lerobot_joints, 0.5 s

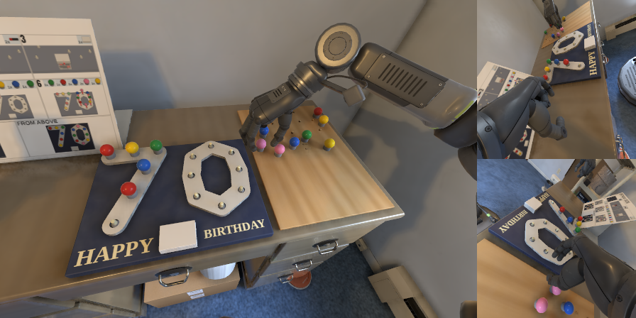R joints 114 54 -86 95 123 -74 -49, 523 -185 95, 0 0 -100, 1 100 0, 37, tips 15 21 125, 23 72 125, 7 73 125, -10 40 66, -22 39 59. L joints 99 82 -55 108 118 -85 -31, 440 343 153, 0 0 -100, -47 88 0, 32, tips 16 -15 108, 16 -79 109, 6 -44 74, -10 -40 66, -21 -39 59. Torso joints 110. Base. Head -15 33. Camera 224 -23 411, 62 -22 -75, -25 -97 8
{"right_j1.pos": 114.2, "right_j2.pos": 53.7, "right_j3.pos": -85.8, "right_j4.pos": 94.9, "right_j5.pos": 123.0, "right_j6.pos": -74.4, "right_j7.pos": -49.0, "right_grip.pos": 38, "right_thumb_x.pos": 15.1, "right_thumb_y.pos": 20.8, "right_thumb_z.pos": 124.6, "right_index_x.pos": 23.3, "right_index_y.pos": 72.5, "right_index_z.pos": 125.3, "right_middle_x.pos": 6.6, "right_middle_y.pos": 72.6, "right_middle_z.pos": 125.2, "right_ring_x.pos": -9.9, "right_ring_y.pos": 40.1, "right_ring_z.pos": 65.6, "right_little_x.pos": -21.6, "right_little_y.pos": 39.4, "right_little_z.pos": 59.3, "left_j1.pos": 98.8, "left_j2.pos": 82.4, "left_j3.pos": -54.7, "left_j4.pos": 107.6, "left_j5.pos": 118.3, "left_j6.pos": -84.9, "left_j7.pos": -31.3, "left_grip.pos": 33, "left_thumb_x.pos": 15.8, "left_thumb_y.pos": -14.7, "left_thumb_z.pos": 108.0, "left_index_x.pos": 15.7, "left_index_y.pos": -79.1, "left_index_z.pos": 109.2, "left_middle_x.pos": 6.0, "left_middle_y.pos": -43.6, "left_middle_z.pos": 73.8, "left_ring_x.pos": -9.8, "left_ring_y.pos": -40.0, "left_ring_z.pos": 66.1, "left_little_x.pos": -21.1, "left_little_y.pos": -39.0, "left_little_z.pos": 59.3, "t1.pos": 109.9, "forward.pos": 0.0, "left.pos": 0.0, "turn_left.pos": 0.0, "pan.pos": -15.1, "tilt.pos": 32.6}

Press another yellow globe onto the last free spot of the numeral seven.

{"right_j1.pos": 113.1, "right_j2.pos": 61.4, "right_j3.pos": -84.7, "right_j4.pos": 78.4, "right_j5.pos": 125.8, "right_j6.pos": -88.8, "right_j7.pos": -68.9, "right_grip.pos": 38, "right_thumb_x.pos": 15.2, "right_thumb_y.pos": 20.9, "right_thumb_z.pos": 124.6, "right_index_x.pos": 23.3, "right_index_y.pos": 72.4, "right_index_z.pos": 125.3, "right_middle_x.pos": 6.7, "right_middle_y.pos": 72.7, "right_middle_z.pos": 125.1, "right_ring_x.pos": -10.0, "right_ring_y.pos": 40.1, "right_ring_z.pos": 65.3, "right_little_x.pos": -21.2, "right_little_y.pos": 39.3, "right_little_z.pos": 58.7, "left_j1.pos": 98.7, "left_j2.pos": 82.4, "left_j3.pos": -54.8, "left_j4.pos": 107.6, "left_j5.pos": 118.2, "left_j6.pos": -84.8, "left_j7.pos": -31.3, "left_grip.pos": 33, "left_thumb_x.pos": 15.9, "left_thumb_y.pos": -14.2, "left_thumb_z.pos": 108.7, "left_index_x.pos": 15.8, "left_index_y.pos": -79.7, "left_index_z.pos": 109.1, "left_middle_x.pos": 6.0, "left_middle_y.pos": -43.6, "left_middle_z.pos": 73.9, "left_ring_x.pos": -9.8, "left_ring_y.pos": -40.1, "left_ring_z.pos": 66.1, "left_little_x.pos": -20.8, "left_little_y.pos": -38.9, "left_little_z.pos": 59.3, "t1.pos": 110.7, "forward.pos": -0.1, "left.pos": -0.2, "turn_left.pos": 0.0, "pan.pos": -15.1, "tilt.pos": 32.5}
